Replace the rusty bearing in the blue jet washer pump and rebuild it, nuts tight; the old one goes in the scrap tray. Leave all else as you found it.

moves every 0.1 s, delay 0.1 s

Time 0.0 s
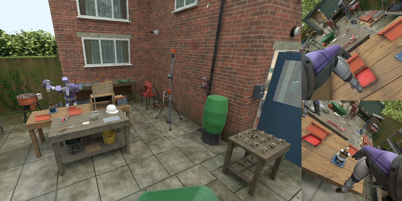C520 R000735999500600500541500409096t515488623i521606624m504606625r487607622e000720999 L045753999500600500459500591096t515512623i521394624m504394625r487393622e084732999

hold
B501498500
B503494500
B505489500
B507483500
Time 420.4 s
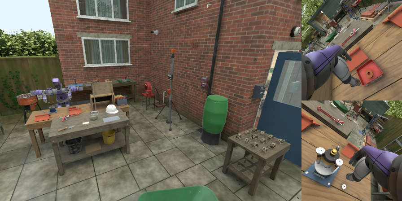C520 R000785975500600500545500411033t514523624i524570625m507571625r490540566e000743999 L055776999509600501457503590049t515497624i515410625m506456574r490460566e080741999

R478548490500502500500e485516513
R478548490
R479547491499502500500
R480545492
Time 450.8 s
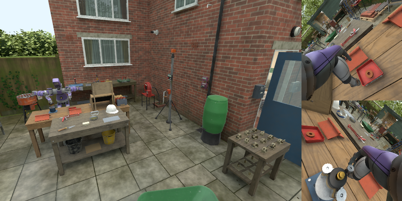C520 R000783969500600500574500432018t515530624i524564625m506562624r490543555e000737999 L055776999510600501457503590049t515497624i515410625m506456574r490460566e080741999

R501500499500553500500
R501501499500555500500
R501501499500557500500e548484492
R500501498500557500500e552484495
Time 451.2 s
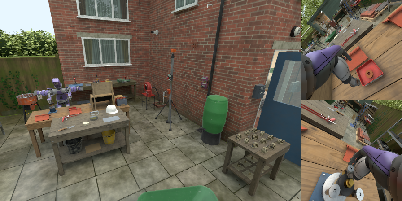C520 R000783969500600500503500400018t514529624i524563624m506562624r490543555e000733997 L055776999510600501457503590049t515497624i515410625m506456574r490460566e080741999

R500500498500558501500e554486498
R500501499500557501500t504517495i499495499e555479505
R500501499500556501500e554473512
R499500499500557501500t504512497i499497499m500496499e551479514
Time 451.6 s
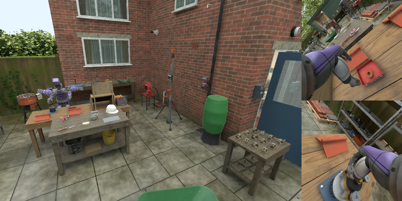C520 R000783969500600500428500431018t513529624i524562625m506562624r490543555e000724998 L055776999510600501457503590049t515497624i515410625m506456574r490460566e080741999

R499500498500558501500t501504499i500499499m500499499e545494511
R500500498501547500500t500499500i500501500m500501500
R500501499501509500500t500499500i500502500m500502500
R500501500501470500500t501499500i500503500m500502500e483489501
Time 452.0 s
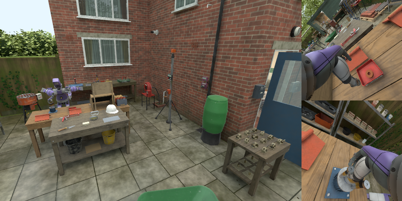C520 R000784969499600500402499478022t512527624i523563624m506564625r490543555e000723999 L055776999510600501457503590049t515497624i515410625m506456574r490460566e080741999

R500500501500452500500t501498500i500503500m500502500
R500500501500450500500m500502500
R500500501501450500500
R500500501501448500500
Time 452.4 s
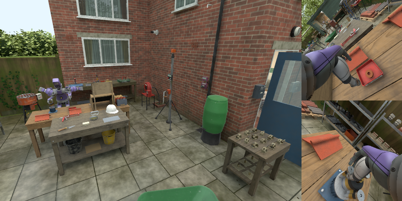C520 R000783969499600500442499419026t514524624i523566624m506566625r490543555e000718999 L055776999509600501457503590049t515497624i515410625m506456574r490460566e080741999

R500500500501450500500i500499500e451510496
R500500500501450499500i500500501m500501500r500499501e449522495
R500501500500450499500t501500500i500501501m500502500r500499505
R499501500500449499500i500502501r500499505
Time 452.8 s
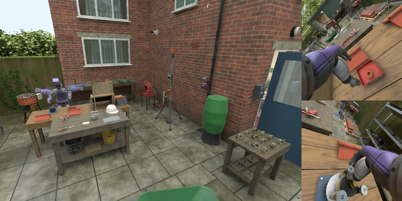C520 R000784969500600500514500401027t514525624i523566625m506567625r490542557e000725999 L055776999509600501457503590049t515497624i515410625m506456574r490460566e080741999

R499500500500450500500i500502500r500499505
R499501500501449500500r500499505e467518506
R499501500501451500500r500499504
R500501499501455499500t500499500r500499503
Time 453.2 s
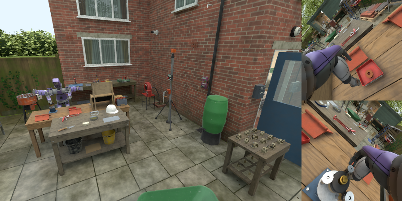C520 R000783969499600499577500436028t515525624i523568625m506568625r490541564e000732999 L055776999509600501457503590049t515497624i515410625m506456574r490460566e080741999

R500500499501456499500i500501500m500501501
R500500499500456499500r500500501
R500500499500453500500t500505500i500496500m500496500r500500501
R500501499500451500500r500500501
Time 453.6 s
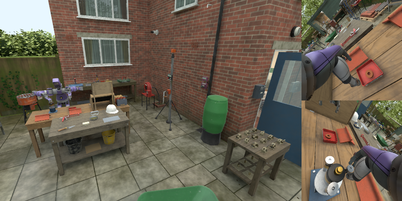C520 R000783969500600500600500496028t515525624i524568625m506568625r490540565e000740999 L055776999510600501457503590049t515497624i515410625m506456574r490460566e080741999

R501501500500460499500t500505500i500496500m500495500
R501501501500480499500t500504500i500501500m500496500
R500500500i500499500m501500500
Rt501508498i500496499m500498499r500500498
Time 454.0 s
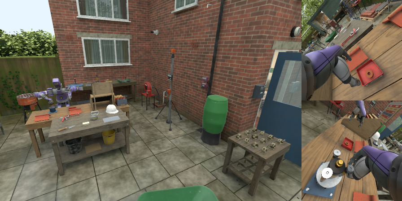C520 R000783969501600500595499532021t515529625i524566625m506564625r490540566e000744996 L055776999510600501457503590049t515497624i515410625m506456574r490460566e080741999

R500500500t501509497i499495499m500497498r500500497
R500500500500512501500t500507498
R500500500500532501500t500509498i499496499r500500497
R500500500499545500500t501510497i499495499m500496499r500500497
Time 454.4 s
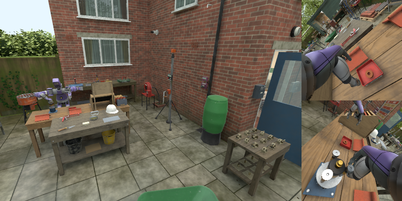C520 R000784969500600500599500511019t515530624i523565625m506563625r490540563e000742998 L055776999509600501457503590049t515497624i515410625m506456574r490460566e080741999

R500500500499547500500t501512496e480482511
R500500500500547499500t502514496i499493498m500494498r500500497
R501500500501547499500t502515495i499492497
R501500499500548499500m500494497r500501497
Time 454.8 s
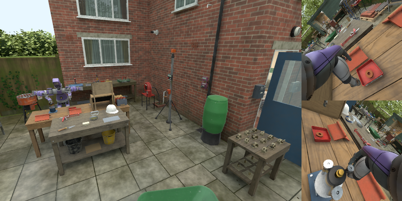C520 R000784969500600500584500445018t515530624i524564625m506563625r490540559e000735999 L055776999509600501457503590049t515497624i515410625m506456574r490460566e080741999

R501500499500549500500i499493498e520481497
R501500499500551500500r500501498
R501500499500551500500
R500499498500552501500e544486493
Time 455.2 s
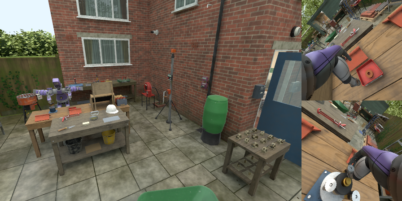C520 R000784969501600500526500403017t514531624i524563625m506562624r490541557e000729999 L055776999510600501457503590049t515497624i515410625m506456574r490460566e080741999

R500499498500552501500t503516495m500494498r500502499
R500500499500552501500e550491497
R500500499500552501500
R500500498500552501500e548493503
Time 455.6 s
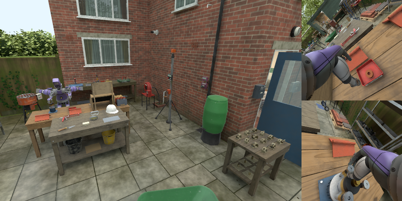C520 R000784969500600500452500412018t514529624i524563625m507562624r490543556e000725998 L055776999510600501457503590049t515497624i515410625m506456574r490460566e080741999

R500500498500551501500e547488508
R500500499500551501500t503513497i499496499m499496499e544490510
R499500499500552500500t501504500i500499500m500499500e540497509
R500499498500543500500t501500500i500501500m500501500
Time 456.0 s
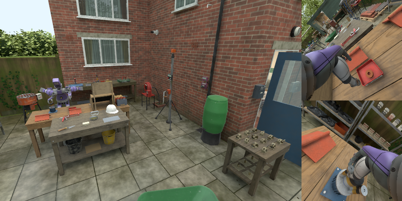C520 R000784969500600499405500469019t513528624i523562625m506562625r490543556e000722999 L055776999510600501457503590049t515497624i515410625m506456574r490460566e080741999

R500500499501504500500t501499500i500502500
R500500500501467500500t502499499i500503500m500502499e481489500
R499500501501449500500t502498499i500503500m500502499
R499500501501448500500m500503500
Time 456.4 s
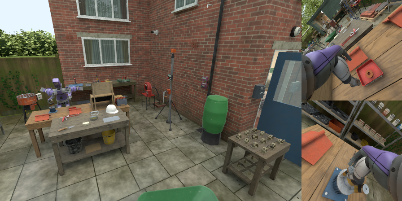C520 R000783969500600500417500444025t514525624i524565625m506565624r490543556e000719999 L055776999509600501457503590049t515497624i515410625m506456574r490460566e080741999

R500501500501447500500m500502500
R500500500500446500500e451505496
R500500501500446500500e447518494
R500500501500447500500
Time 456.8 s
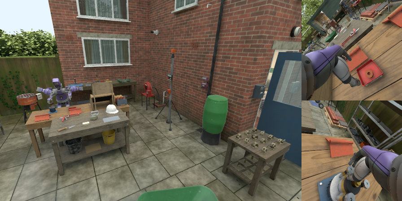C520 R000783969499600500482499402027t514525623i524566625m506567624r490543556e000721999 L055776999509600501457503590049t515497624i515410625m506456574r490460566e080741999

R499501500500447499500t500500501i500501501m500501501r500498503
R500501500501448499500i500502501r500499505
R499500500501449500500m500501501r500499505e463518506
R498502499501451500500i500501500m500501500r500499505
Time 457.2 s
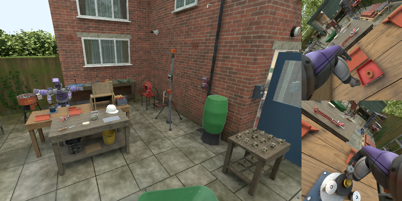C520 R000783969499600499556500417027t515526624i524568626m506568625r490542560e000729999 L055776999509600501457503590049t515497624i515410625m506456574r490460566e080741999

R499502499501453499500t499498500
R500500499501455499500r500499503e490515500
R500500499500455499500t500505500i500494500m500496500r500499503e500521495
R501500499500453499500e510532489
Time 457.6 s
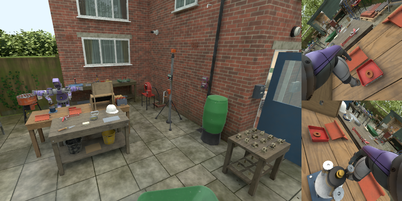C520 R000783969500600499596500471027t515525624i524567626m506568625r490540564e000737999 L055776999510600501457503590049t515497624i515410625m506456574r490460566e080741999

R500501499501459500500i500494500m500496500r500500502
R500501500501477500500t501500500i500500499m500496500
R500500500500493500500t500503499i500497499m500499500
Rt501509498i499494498m500498499r500500498
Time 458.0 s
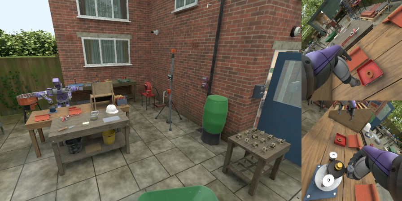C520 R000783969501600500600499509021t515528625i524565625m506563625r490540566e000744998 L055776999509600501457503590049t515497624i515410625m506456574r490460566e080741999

Rt501513496i499492498m500497498r500500497
R500501500500508500500t501515496i499490498m500494498
R500500500500526500500t501515496r500500497
R500500500500541500500t502515496i498490497r500500497
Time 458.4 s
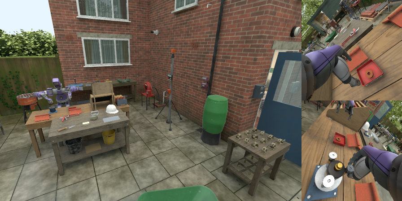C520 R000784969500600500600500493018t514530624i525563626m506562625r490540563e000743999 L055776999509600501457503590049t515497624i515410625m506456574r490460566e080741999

R500500500500547500500t503516496i498490497m499495498
R500501500500547500500t504520494i497488496m499493497r500500497e499482504
R500501500500549500500t505522492m499492496
R500500500500551500500i497487496m500493497r500501497
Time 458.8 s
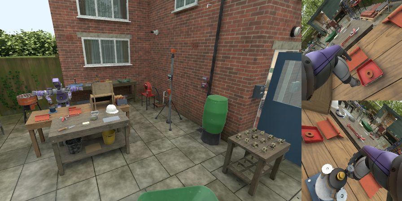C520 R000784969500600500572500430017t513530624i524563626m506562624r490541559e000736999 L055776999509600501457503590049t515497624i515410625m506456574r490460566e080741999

R501500499500551500500
R501500499500553500500r500501498e540483492
R501500499500554500500
R501500499500554501500
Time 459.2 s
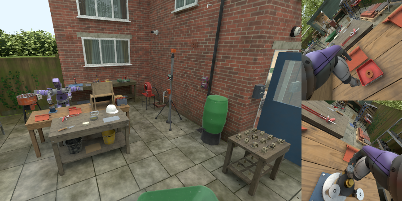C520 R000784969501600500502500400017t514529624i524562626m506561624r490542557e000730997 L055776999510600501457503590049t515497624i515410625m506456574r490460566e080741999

R501500499500553501500r500501499e551494496
R501501499500553501500e551485503
R501501499500555501500e552477510
R500500498500554501500t507523493i498489496m500495498e548484511
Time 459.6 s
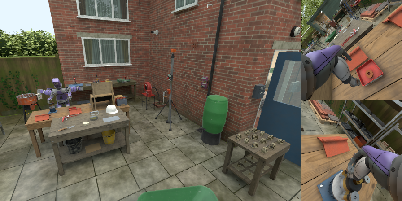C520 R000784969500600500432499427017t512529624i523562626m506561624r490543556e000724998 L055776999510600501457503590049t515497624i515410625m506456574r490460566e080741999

R500500498500555500500e545491511
R500500498500554500500
R500500499501539500500t509524492m500493497e525509503
R500500500501517500500
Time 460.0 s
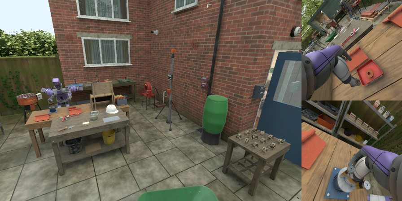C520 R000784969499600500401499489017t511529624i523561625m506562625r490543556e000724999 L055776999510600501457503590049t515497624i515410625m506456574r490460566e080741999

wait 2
Rt509521493i499491497
Rt504510498i499496499m500497499
Rt500499500i499500500m500501500
R499499499t500499500i499501500
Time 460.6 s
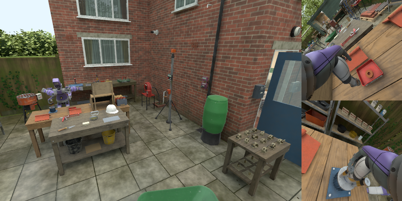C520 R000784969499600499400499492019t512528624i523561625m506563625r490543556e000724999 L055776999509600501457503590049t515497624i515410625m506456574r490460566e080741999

R498492499501499499500t500499500i500502500m500502500
R495483500501497499500t501501500i501500500m500500499
R482479500500488500500t501500500i500502500m500502500e476478504
R467481499500478500500t502494500i500509500m500507501r500499503e457473504
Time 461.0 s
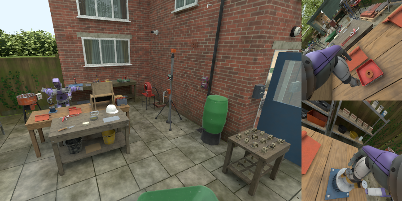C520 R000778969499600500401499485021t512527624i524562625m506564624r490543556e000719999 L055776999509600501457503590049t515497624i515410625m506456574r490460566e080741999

R457482498501472500500t502489500i500514500m500514501r500499505e442477504
R454486498501471500500t502485500i500518500m500517501r500499506e437485505
R454494497500470500500t502483500i500518500m500518500r500499506e433496506
R452502498500469500500t501486500i500515500m500514500r500499505e428514504
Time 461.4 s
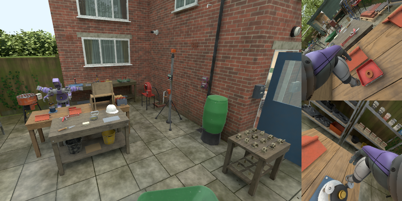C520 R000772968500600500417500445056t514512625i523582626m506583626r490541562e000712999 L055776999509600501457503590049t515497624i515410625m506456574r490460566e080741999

R453509499501470500500e428528505
R457510498500472500500e434535509
R467509498500479500500r500500501e449533510
R477506499500486501500e466526508
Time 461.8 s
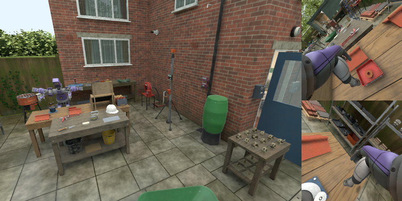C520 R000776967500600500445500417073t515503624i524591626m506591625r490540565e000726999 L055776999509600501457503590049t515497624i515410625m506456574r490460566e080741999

R489503500500493501500e484514504
hold
hold
R500500500
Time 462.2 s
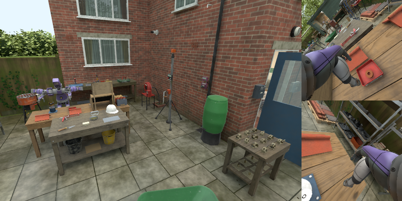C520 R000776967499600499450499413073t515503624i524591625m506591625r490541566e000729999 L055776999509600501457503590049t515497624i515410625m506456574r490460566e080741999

hold
hold
hold
hold
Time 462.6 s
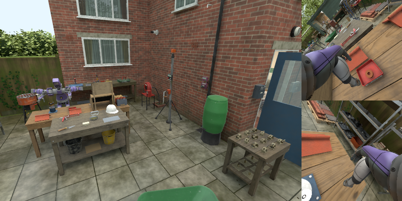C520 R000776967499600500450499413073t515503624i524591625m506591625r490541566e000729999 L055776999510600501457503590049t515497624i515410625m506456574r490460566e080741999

hold
hold
hold
hold
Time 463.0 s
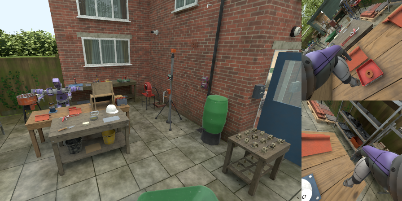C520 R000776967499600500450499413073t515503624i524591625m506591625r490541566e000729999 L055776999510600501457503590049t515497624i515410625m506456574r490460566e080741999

done
